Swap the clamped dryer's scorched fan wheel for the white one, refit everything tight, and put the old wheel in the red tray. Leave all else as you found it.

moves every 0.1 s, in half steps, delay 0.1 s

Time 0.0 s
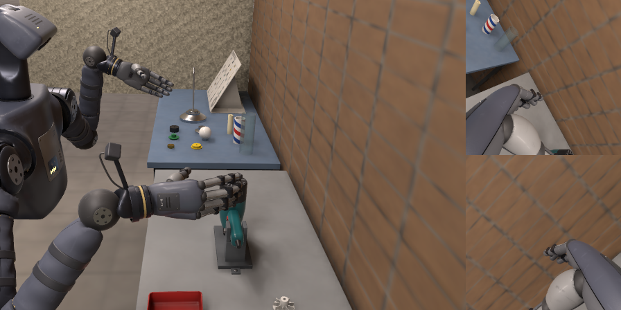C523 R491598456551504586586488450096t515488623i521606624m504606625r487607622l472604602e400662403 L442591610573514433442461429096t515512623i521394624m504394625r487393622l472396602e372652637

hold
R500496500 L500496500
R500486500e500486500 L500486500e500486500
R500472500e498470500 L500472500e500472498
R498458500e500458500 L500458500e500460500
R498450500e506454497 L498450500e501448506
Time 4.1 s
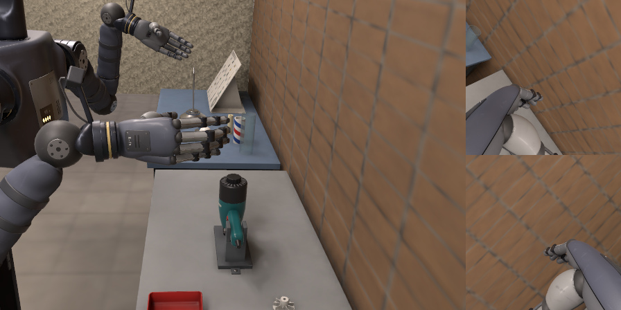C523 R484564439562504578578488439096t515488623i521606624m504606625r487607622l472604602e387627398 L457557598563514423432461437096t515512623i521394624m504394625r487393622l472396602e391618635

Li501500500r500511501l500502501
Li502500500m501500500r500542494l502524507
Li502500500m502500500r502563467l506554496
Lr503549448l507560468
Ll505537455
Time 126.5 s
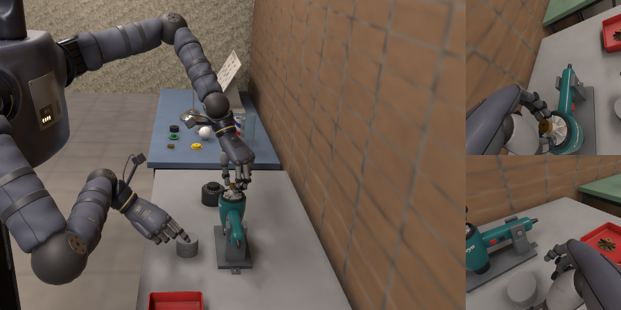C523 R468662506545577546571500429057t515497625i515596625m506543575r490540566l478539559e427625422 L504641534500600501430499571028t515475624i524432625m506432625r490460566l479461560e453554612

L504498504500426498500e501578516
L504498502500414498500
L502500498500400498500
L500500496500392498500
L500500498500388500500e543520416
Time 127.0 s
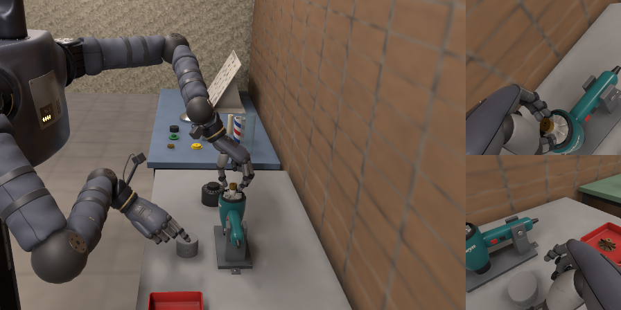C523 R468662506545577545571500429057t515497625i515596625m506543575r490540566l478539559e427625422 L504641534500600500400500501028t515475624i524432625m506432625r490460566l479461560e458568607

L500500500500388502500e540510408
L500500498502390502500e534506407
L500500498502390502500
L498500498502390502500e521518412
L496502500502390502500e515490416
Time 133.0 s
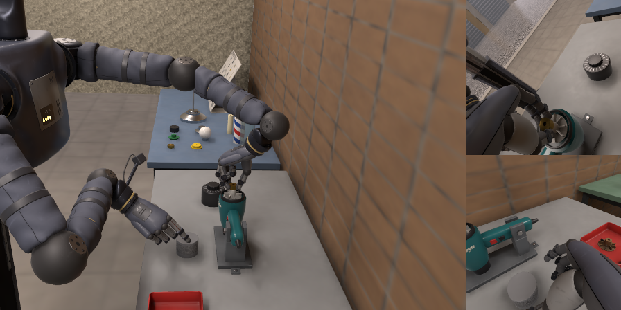C523 R468662506545577546571500429057t515497625i515596625m506543575r490540566l478539559e426625422 L505642534500600500592499461011t515466623i524439625m505441624r490457556l478458551e468574567

Lt501483494i498508497m500506497
L494498499500496500500t501498500i500501500m500501500
L494498499500490500500t501501500i500499500m500499500
L496498500500482502500t500502500i500497500m500497500
L498500500500462502500t500502499i500496500m500496500
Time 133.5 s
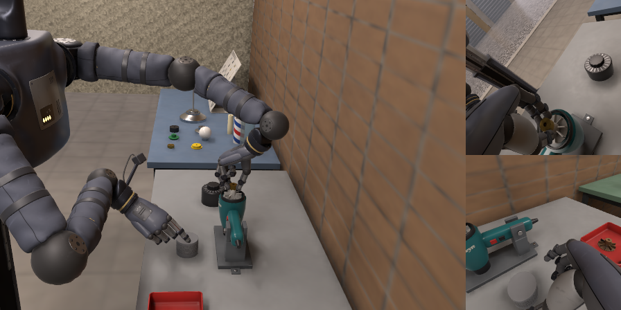C523 R468662506545577545571500429057t515497625i515596625m506543575r490540566l478539559e426625422 L505642534501600500594499465015t515469624i524437625m505440624r490457556l478458551e467574568

L498500500500440500500t500505499i500495500m500495500r500501502l500501501
L498500500500418500500t500505500i500497500m501495501l500501503e498504550
L498500502500400500500r500502506l501502506
L500500502500392500500m501498501r500501504e488500595
L500498502498390500500l500500502
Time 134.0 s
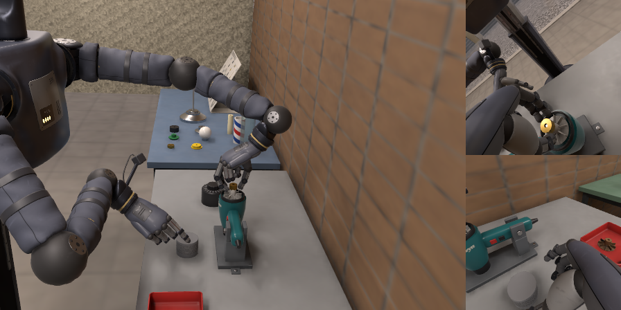C523 R468662506545577546571500429057t515497625i515596625m506543575r490540566l478539559e427625422 L504642534500600501594499533027t514475624i524433625m506433625r490459561l478460555e466576583

L500498500498388500500i500499500m500499500r500500502l500500502e471492613
L498498500498388500500l501501502
L498498500498390500500r500500502l501501503
Re498500500 L500498500500392498500r500500502e457470588
L500500500500404498500r500500502
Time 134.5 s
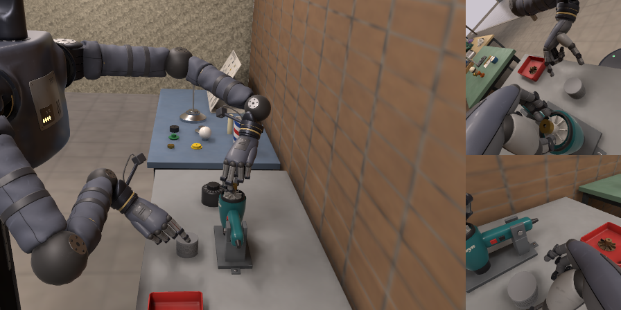C523 R468662506545577546571500429057t515497625i515596625m506543575r490540566l478539559e426625422 L504642534500600501522499598028t514475624i524432625m506432625r490459564l479461559e456572610

Re500500500 L498500498498418498500e475452540
L498500498498428498500r500501501
L500498498500440500500e496428496
L500500498500450500500
L500500500500456500500
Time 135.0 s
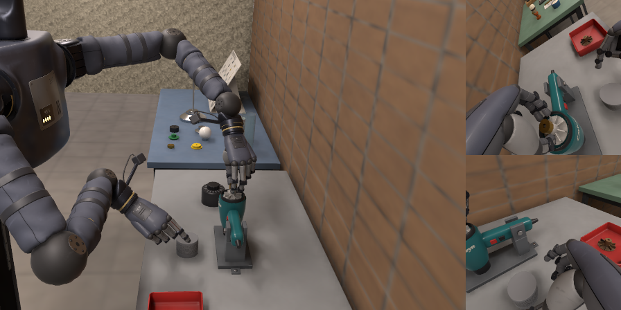C523 R468662506545577545571500429057t515497625i515596625m506543575r490540566l478539559e426626422 L504642534500600501456499590028t514475624i524432625m506432625r490460566l479461559e453556613

L498500500500458500500e502452480
L498498500500458500500e501484492
L498500498500450502500e497530516
L502500500500438500500e496568528
L504500502500430498500e500580520
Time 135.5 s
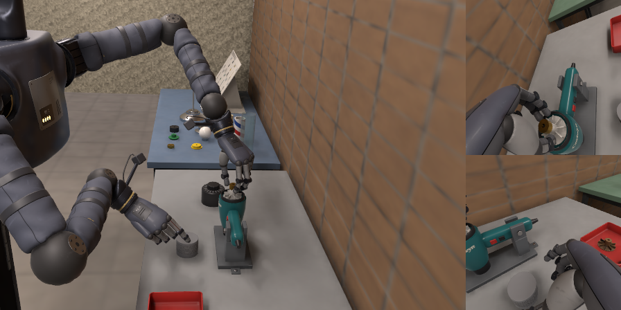C523 R468662506545577546571500429057t515497625i515596625m506543575r490540566l478539559e426625422 L504642534499600501423499564028t514475624i524432625m506432625r490460566l479461559e453557613

L504498502500418498500
L502498500500402500500
L502498496500392498500
L500500498500390498500
L500502500500388500500e539522412
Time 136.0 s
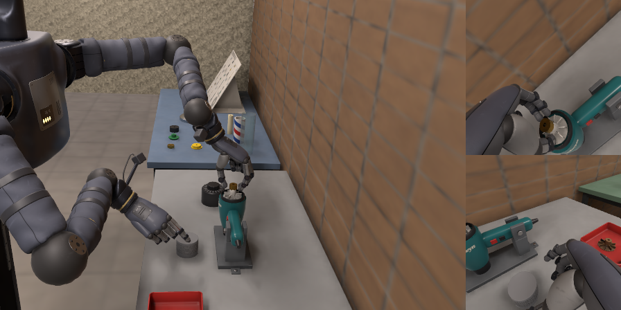C523 R468662506545577545571500429057t515497625i515596625m506543575r490540566l478539559e427626422 L504641534500600500401500485028t514475624i524432625m506432625r490460566l479461559e460569603

L500502500500388502500e536508405
L498500498502390502500
L498500498502390502500e521520414
L498502498502390502500e517496412
L498502500500390502500e513472417
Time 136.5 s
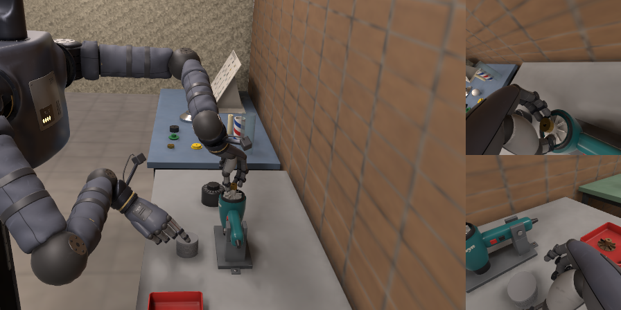C523 R468662506545577545571500429057t515497625i515596625m506543575r490540566l478539559e426625422 L504642534500600500461500408028t514475624i524432625m506432625r490460566l479461559e467571580

L500498500500402500500
L500496500500422500500e504508457
L500500500500452500500
L500500500500480500500
hold
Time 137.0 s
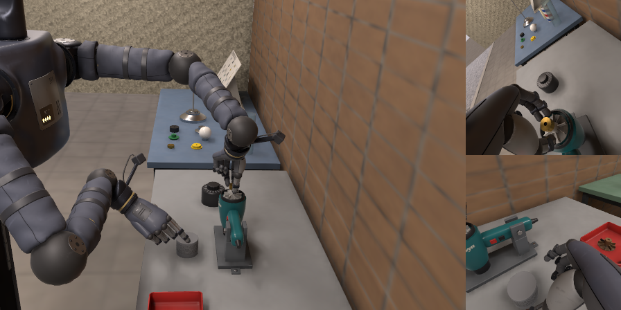C523 R468662506545577545571500429057t515497625i515596625m506543575r490540566l478539559e426625422 L504642534500600500529500404028t514475624i524432625m506432625r490460566l479461559e468571570

L500500500
Li500499500
Lt501492500i500508500m500504500
L500498502500502500500t501490500i500509500
L500498502t500497500i499504500m500504500
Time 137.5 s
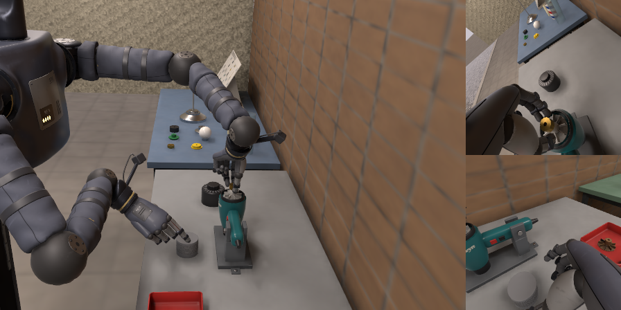C523 R468662506545577546571500429057t515497625i515596625m506543575r490540566l478539559e426625422 L504642534500600500529500404018t515469624i524437625m506435625r490460566l479461559e468571571

L500498500500502500500t500503500i499499500m500504500
L500500500500506500500m500504500
L500500500500510500500t501495499i500503499m500501499
L500500500500522500500t502482495i499510498m500506497r500499498l500499498
L500500500500538500500t503471489i498515495m499512494r500500497l501500497
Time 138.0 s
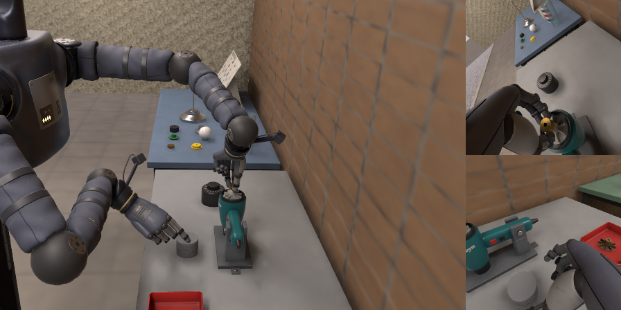C523 R468662506545577546571500429057t515497625i515596625m506543575r490540566l478539559e426625422 L504642534500600500520500402015t516468623i524438625m506439624r490460565l479461559e468570571

L500500500500564500500t502478492i498512496m500510496l501500497
L500498502500590498500i498512496m500509496r500500497l501500497e496466545
L500498502500606498500t502478492m500509496r500500497
L502500500500610500500t503475490i498513495m499511495r500500497l500500498e487460565
L502500500500610500500t503471487i497515494m499512494r499500497l500500498
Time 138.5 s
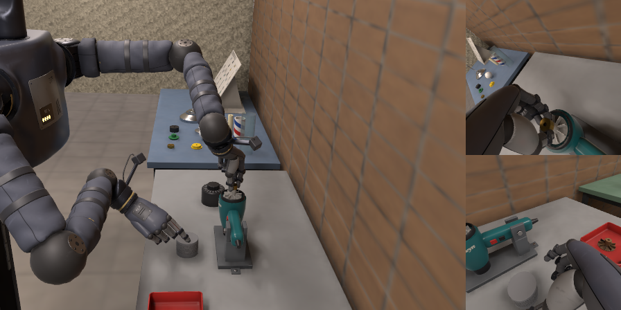C523 R467662506545577546571500429057t515497625i515596625m506543575r490540566l478539559e426625422 L504642534500600500442500418012t515467623i524440625m505440624r491460561l479461555e466562583

L502500500500612500500t504469486i497516494m500513494l500500498e477470580
L502500500500612500500r500499498l500499498
L502498500500610500500r500499498e465480585
L502500500500610500500l500499499
L502500498500612500500e463478565
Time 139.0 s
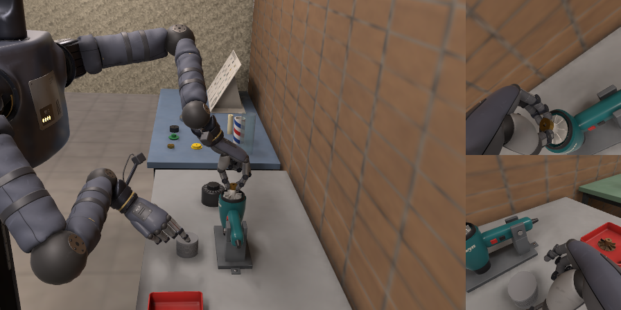C523 R468662506545577545571500429057t515497625i515596625m506543575r490540566l478539559e426626422 L504642534500600501400500507011t514467623i524440625m506440624r490459557l479460552e458557605

L502500498500594500500t505470486i497515494r500499499l500499499
L502500498498568500500
L500500498498550500500t505471487i497514494m500512494r500499499l500499499
L500500496500544500500e499464486
L500500496500544502500t504472488r499498499
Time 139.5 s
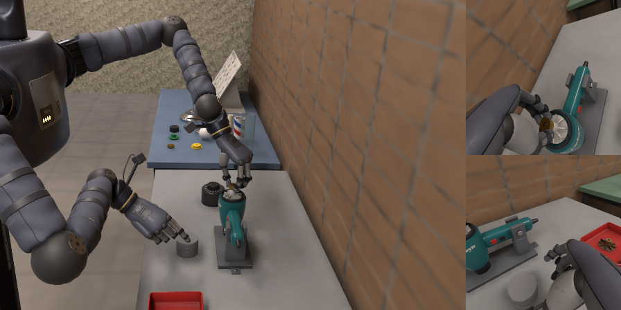C523 R468662506545577545571500429057t515497625i515596625m506543575r490540566l478539559e426625422 L504642535500600500424500565012t515466623i524440625m506440624r490458556l478458551e454550610

L500500496500542502500e504468476
L500500496500536500500t504470487i497515494
L500500496500534498500
L500500496498534500500e495568539
L500500496498536502500e493578539
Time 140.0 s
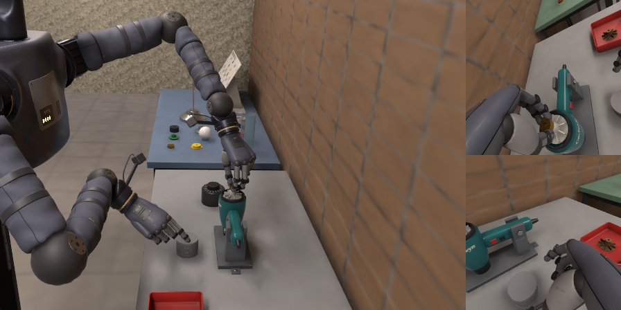C523 R468662506545577545571500429057t515497625i515596625m506543575r490540566l478539559e426625422 L505642535501600500449500586012t515467624i523440625m507440624r490457556l478458551e454553611

L500500496500536502500e494570527
L500500496500538500500
L500500496500554500500
L498500496500572500500
L498500496500586502500e527548458
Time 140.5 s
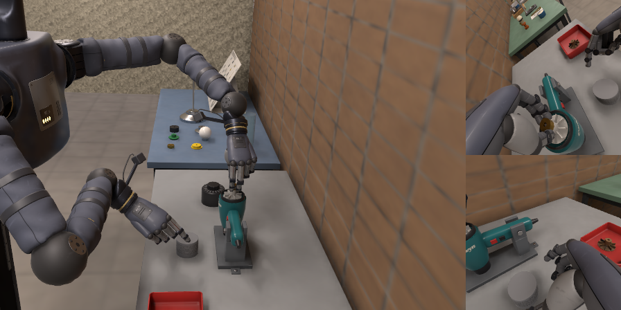C523 R468662506545577545571500429057t515497625i515596625m506543575r490540566l478539559e427626422 L505642535501600501492499600012t515467624i523440625m507440624r490457556l478458551e454569613

L498500496500600502500
L498500496500610502500e541528412
L498500496500612502500
L498500496500614502500e536508385
L496500498500614502500
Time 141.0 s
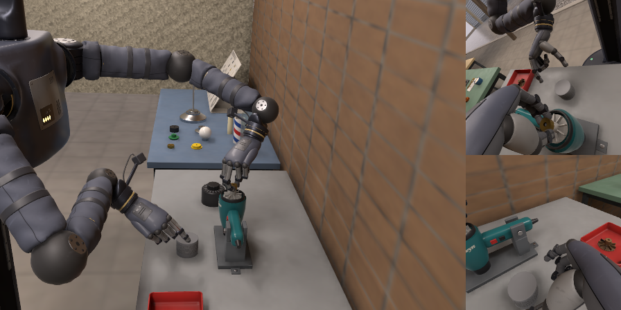C523 R468662506545577545571500429057t515497625i515596625m506543575r490540566l478539559e426625422 L505642534501600499578500563012t516467624i523439625m507440624r490457556l478458551e464576591

L496500498502614502500
L496500498502612502500
L496500498502606502500e505490419
L496500498502586502500
L496500500504560500500
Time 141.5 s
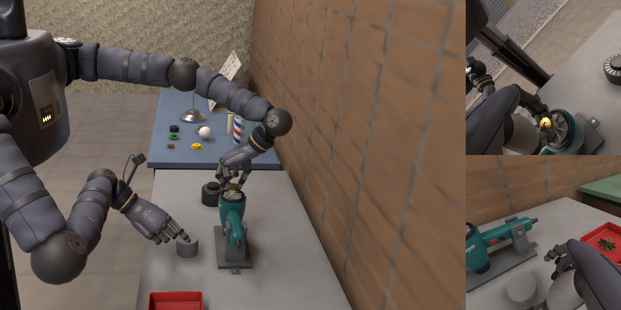C523 R468662506545577545571500429057t515497625i515596625m506543575r490540566l478539559e426625422 L505642534500600499597499474012t516466624i524439625m507440624r490457556l478458551e467575568

L496500500502532500500
hold
hold
L496500500502498502500t503474489i498514495m499510496
L496500500502496502500t501489496i499506498m499504498
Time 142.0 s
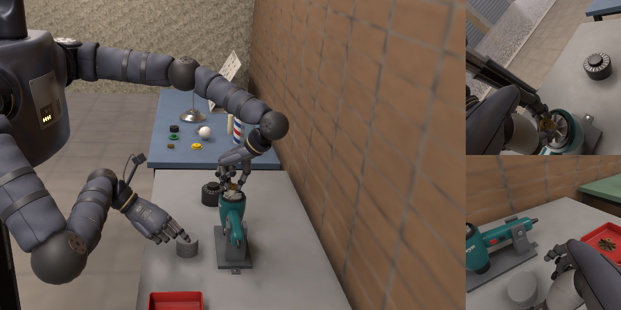C523 R468662506545577545571500429057t515497625i515596625m506543575r490540566l478539559e426625422 L505642534500600499592500461012t516466624i524439625m507440624r490457556l478458551e468574567

L496500500500492500500t500501500i500499500m500499500
L496500500500484500500t500502500i499498500m501498500
L498500500500462500500t500502500i499497500m501497500
L498500500500440500500t500503500i500496500m500496500
L500500502500416500500t500505500i500495500m500495500r500502504l500501503e500508550
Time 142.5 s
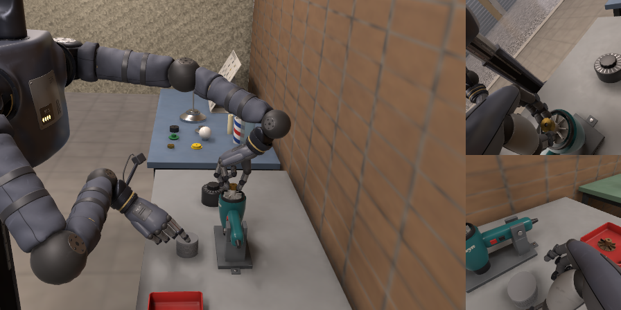C523 R468662506545577546571500429057t515497625i515596625m506543575r490540566l478539559e426625422 L504642534501600500599499487020t515471624i523436625m507436624r490457556l478458551e467576570

L500500504500400500500t500505500m500496501
L500498504500392500500i500498500r500502507l501502506e486496598
L500498502498390500500t500501500r500500504l501501503
L500498500498388500500m499499500r500500504
L498500500498388500500l500500502e463492612
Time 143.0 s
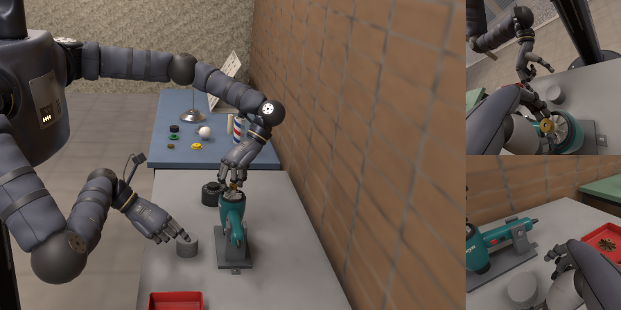C523 R468662506545577546571500430057t515497625i515596625m506543575r490540566l478539559e426625422 L505642534500600501567499575028t515475624i524432625m507432625r490459563l478460556e463576595

L498498500498390500500r500500502
L498500500498392500500r500500502e459468586
L500498500498404498500l501500502
L500498500500418498500r500501501
L500500498500428500500e486444519
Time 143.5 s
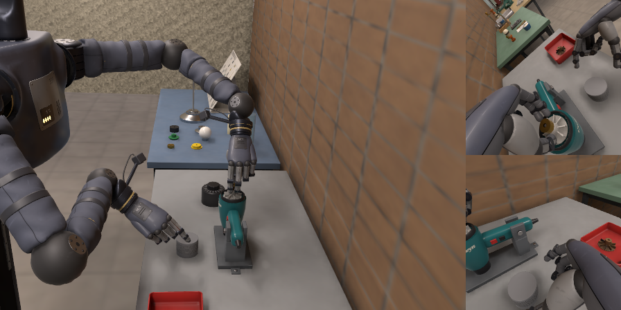C523 R468662506545577545571500429057t515497625i515596625m506543575r490540566l478539559e426626422 L505642534500600501482499598028t515475624i524432625m506432625r490459566l479461559e454568614

L500500498500438500500e496426496
L500500498500450500500
L498500500500456500500
L498498500500458500500e502450480
L498500500500458500500e500486496
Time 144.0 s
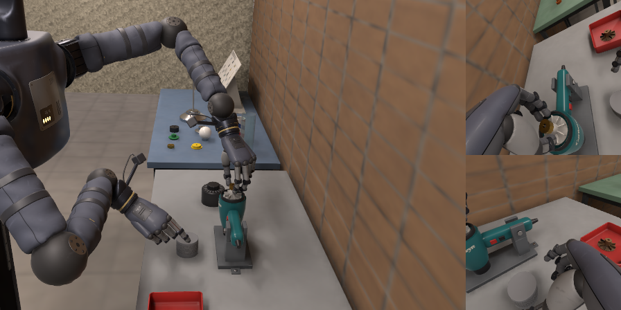C523 R468662506545577546571500429057t515497625i515596625m506543575r490540566l478539559e426625422 L504642534500600501439500580028t515475624i524432625m506432625r490460566l479461559e454551610

L498502500500448500500e496534520
L502500502500436500500e496562526
L506496501500428498500
L504498500500416498500
L502500498500400498500e530522453
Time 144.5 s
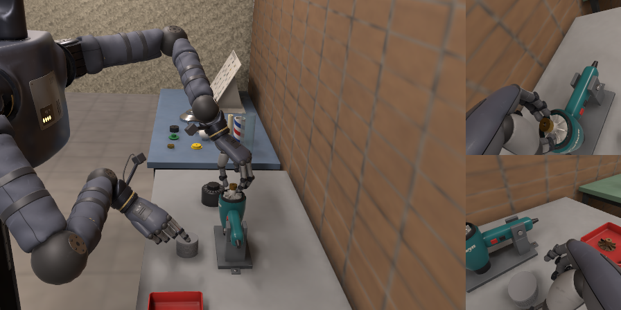C523 R468662506545577545571500429057t515497625i515596625m506543575r490540566l478539559e426625422 L504642535500600500405500532028t515475624i524432625m506432625r490460566l479461559e455562612

L500500496500392500500
L500500498500390500500e541514416
L500500500500388500500
L500500500502388500500e532520409
L498502498502390502500
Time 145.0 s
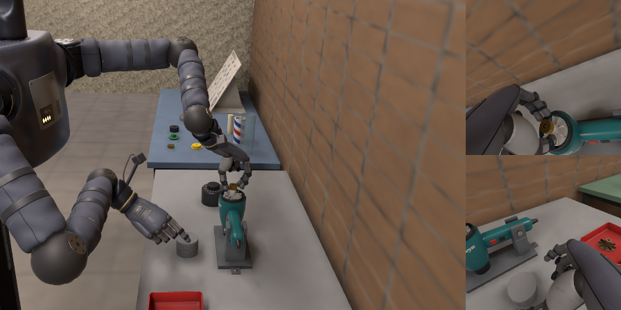C523 R468662506545577545571500429057t515497625i515596625m506543575r490540566l478539559e426626422 L505642534501600499423500437028t515475624i524432625m506432625r490460566l479461560e464567592

L498500498500390502500
L498502498500390502500e513516423
L498502500500390502500e512490423
L500498500500404500500
L500498498500424500500e503504460
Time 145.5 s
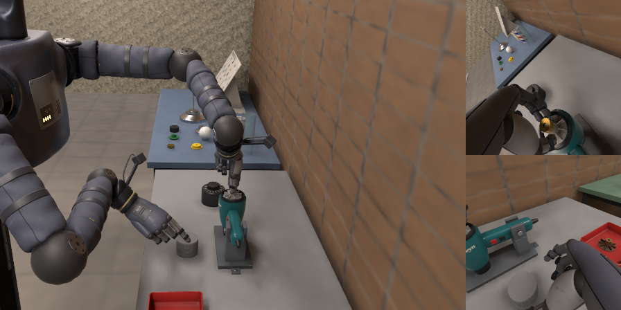C523 R468662506545577545571500429057t515497625i515596625m506544575r490540566l478539559e426626422 L504642534500600500509500400028t515475624i524432625m506432625r490460566l479461560e468570573

L500500500500454500500
hold
L498500500500498500500
hold
hold
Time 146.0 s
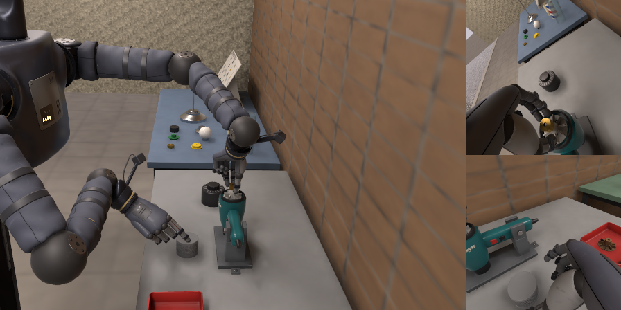C523 R468662506545577546571500429057t515497625i515596625m506543575r490540566l478539559e426625422 L504642534500600500529500404028t515475624i524432625m506432625r490460566l479461560e468571570

hold
R513522515 L500500502t500496500i500504500m500504500
R526544528e507512530 L500500502500502500500t500490500
R529550530e507512534 L500500502500504500500i500504500m500504500
R524542524e504510528 L500500502500504500500t500497500i500504500m500504500
R518530519e502508522 L500500502500506500500t500503500i500504500m500504500
